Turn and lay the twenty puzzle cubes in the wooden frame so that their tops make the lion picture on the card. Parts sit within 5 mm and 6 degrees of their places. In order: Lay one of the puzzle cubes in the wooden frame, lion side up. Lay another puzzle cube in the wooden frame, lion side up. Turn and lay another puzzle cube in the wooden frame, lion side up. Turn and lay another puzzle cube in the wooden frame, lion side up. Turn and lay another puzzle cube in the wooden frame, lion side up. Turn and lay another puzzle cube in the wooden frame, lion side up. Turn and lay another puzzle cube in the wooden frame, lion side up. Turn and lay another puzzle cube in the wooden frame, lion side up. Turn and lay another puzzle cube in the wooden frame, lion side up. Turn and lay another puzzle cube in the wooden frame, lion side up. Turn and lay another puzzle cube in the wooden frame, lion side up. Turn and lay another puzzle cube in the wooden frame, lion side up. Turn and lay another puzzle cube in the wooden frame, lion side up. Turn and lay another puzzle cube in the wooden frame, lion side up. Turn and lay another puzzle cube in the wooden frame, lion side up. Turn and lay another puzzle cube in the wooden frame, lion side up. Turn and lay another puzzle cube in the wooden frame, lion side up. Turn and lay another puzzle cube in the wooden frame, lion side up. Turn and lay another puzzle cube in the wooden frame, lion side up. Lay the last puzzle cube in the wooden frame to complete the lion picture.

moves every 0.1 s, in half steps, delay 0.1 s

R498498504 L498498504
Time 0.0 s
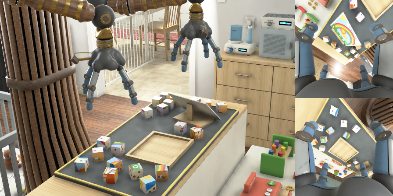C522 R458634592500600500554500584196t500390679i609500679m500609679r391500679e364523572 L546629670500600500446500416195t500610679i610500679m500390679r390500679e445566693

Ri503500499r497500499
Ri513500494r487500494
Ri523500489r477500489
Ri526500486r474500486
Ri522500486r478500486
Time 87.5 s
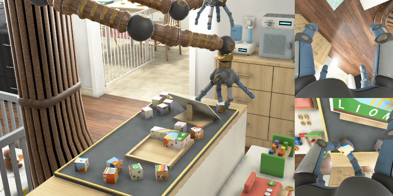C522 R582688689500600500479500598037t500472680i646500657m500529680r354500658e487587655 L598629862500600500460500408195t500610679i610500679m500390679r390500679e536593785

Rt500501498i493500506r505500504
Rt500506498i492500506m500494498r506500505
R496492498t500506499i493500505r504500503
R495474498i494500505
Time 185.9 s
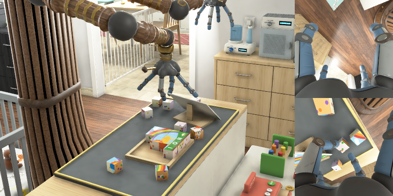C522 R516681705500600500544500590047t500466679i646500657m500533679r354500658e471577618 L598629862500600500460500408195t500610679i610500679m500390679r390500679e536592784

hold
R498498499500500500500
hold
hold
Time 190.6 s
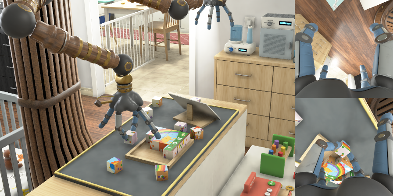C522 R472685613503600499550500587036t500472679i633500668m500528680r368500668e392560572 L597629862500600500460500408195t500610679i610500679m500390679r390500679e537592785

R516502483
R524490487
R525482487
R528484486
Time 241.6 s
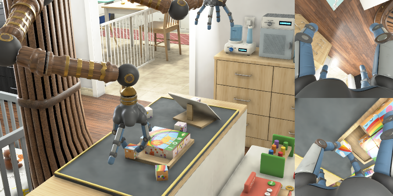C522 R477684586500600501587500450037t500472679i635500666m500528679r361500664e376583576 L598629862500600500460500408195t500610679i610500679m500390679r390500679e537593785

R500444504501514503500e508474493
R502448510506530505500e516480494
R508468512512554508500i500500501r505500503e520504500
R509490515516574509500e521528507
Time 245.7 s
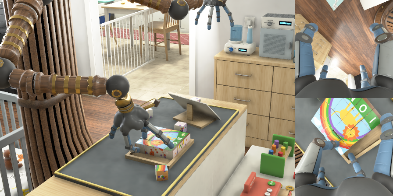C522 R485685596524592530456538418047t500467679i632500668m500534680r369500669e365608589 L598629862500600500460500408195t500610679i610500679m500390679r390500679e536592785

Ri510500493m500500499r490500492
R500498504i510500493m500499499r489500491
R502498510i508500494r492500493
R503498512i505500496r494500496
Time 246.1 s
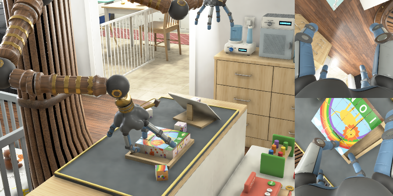C522 R485685597524592530456538419047t500467679i643500660m500534679r358500660e365608589 L598629862500600500460500408195t500610679i610500679m500390679r390500679e536592785

R505498513
R506498511
R503498508i501500499
R501498507
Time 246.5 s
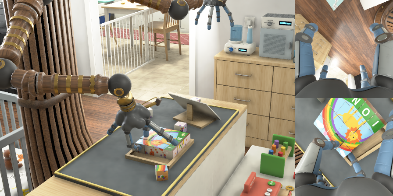C522 R486685599524592530456538418047t500467679i645500658m500534679r354500658e366609589 L598629862500600500460500408195t500610679i610500679m500390679r390500679e536592785

hold
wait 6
R498498499
R496494498
R496476498
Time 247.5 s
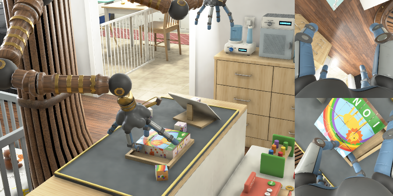C522 R486685600524592530456538418047t500467679i646500658m500534679r354500658e366609589 L598629862500600500460500408195t500610679i610500679m500390679r390500679e536592785

R499456502e506478487
R509450513e519474482
R525456527498500504500
R548474550496500505500
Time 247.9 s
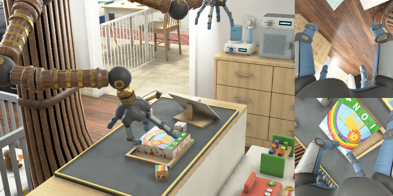C522 R488677601523593530456537418047t500467679i646500658m500534679r354500658e368604586 L597629862500600500460500408195t500610679i610500679m500390679r390500679e536592785

R567490565493500506500
R577498577492500507500e609494492
R578498579492498507500e616490495
R577496578492498507500e619492503
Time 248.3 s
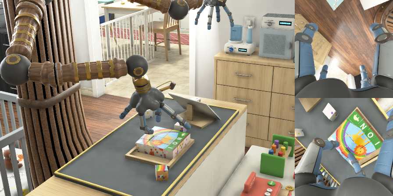C522 R503675615518595525454531417047t500467679i646500658m500534679r354500658e390603585 L598629862500600500460500408195t500610679i610500679m500390679r390500679e536592785

R577498578492500507500e620494512
R576508576493500506500e619496523
R571520571493500506500e611502532
R554526555494500504500e585506531
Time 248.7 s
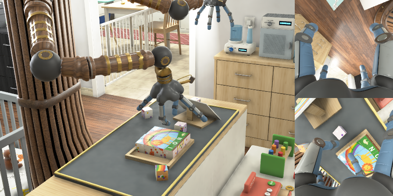C522 R518675630512597521453524415047t500467679i646500658m500534679r354500658e409602587 L598629862500600500460500408195t500610679i610500679m500390679r390500679e536592785

R534526537e555508525
R512516517498500499500
hold
hold
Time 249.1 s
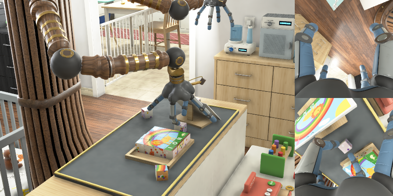C522 R527681639509598518452520414047t500467679i646500658m500534679r354500658e422603592 L598629862500600500460500408195t500610679i610500679m500390679r390500679e536592785

hold
hold
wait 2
R498498499
hold
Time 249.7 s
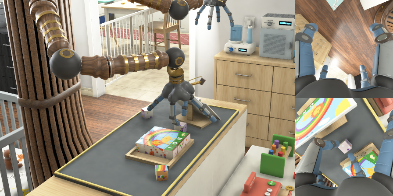C522 R527681638510598518452520414047t500467679i646500658m500534679r354500658e421603592 L598629862500600500460500408195t500610679i610500679m500390679r390500679e536592785

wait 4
R497520497
R495538496
R495538498
R498528499t500502500m500497500
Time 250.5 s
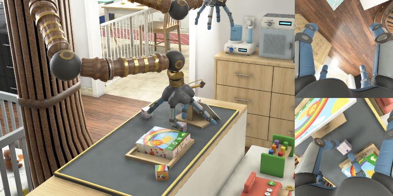C522 R527686638509598518452520414047t500467679i646500658m500534679r354500658e421606593 L598629862500600500460500408195t500610679i610500679m500390679r390500679e536592785

R498518499t500508500m500491500
Rt500504500m500497500
Rt500503499i496500503m500495498r504500503
Ri494500505r506500505
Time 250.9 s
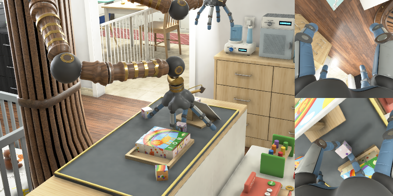C522 R527689638510598518452520414039t500471679i646500658m500529679r355500658e421607594 L598629862500600500460500408195t500610679i610500679m500390679r390500679e536592785

R497500501t500504499i492500506m500494498r508500506
Ri493500506r508500506
Ri493500505r507500505
Rt500504498i494500504r505500504
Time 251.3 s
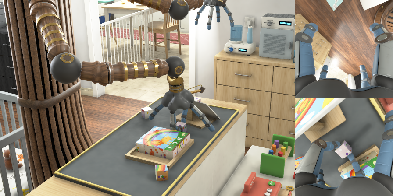C522 R527689638510598518452520414037t500471679i638500664m500528679r364500665e421607594 L598629862500600500460500408195t500610679i610500679m500390679r390500679e536592785

R498494499
R498488499
R489486504e504490495
R477492512
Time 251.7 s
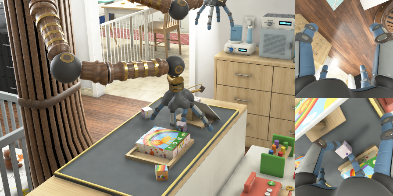C522 R527688638510598518452520414037t500472679i632500668m501529679r367500668e420606593 L598629862500600500460500408195t500610679i610500679m500390679r390500679e536592785

R457498522
R433502538e460516495
R432502539e460514495
R447502531e474512499
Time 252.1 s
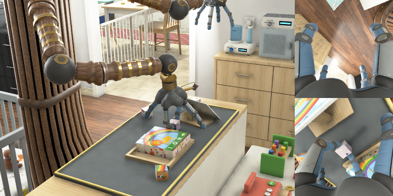C522 R516688644510598517452520414037t500472679i632500668m500529679r367500668e411609592 L598629862500600500460500408195t500610679i610500679m500390679r390500679e536592785

R468506517
R489508506
R497506501t500501500m500497499
Rt500499500m500499500
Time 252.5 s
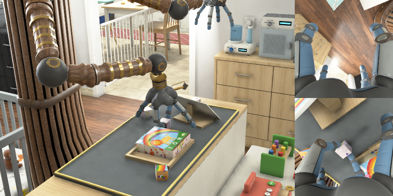C522 R511689648510598518452520415037t500472679i632500668m501529679r367500668e409610592 L598629862500600500460500408195t500610679i610500679m500390679r390500679e536592785

Rm500501500
Rt500499499m500502500
Rt500498500m500503500
Rt500497500m500504500
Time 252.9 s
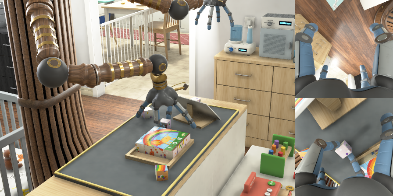C522 R511689648510598518452520414041t500470679i632500668m501530679r367500668e409610592 L598629862500600500460500408195t500610679i610500679m500390679r390500679e536592785

hold
Ri504500498r496500497
Rm500502500
Ri503500498
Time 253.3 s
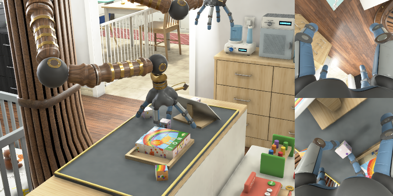C522 R511689648510598518452520414046t500467679i635500666m500533679r366500667e409610592 L598629862500600500460500408195t500610679i610500679m500390679r390500679e536592785

Rm500502500
hold
Rm500502500
hold
hold
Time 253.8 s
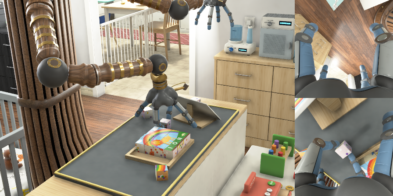C522 R511689648510598518452520414047t500467679i636500665m500534679r364500665e409610592 L598629862500600500460500408195t500610679i610500679m500390679r390500679e536592785

Rm500502501
R498488499
R498466499
R495456502495500502500i503500498m499500500r497500498
R492462507485500509500i506500495m500499500r494500495e545468494
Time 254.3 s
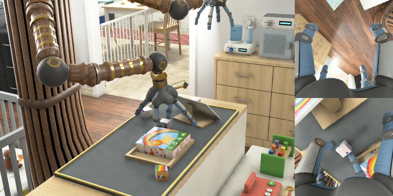C522 R511685647510598517452520414048t500467679i636500665m500535679r363500665e410608591 L598629862500600500460500408195t500610679i610500679m500390679r390500679e536592785

R492478512477500512500i507500494r493500494e564464500
R494490513476500513500t500499500i506500495m500498499r494500495e568472509
R494496508482500510500i505500496e554482511
R496498505491500505500
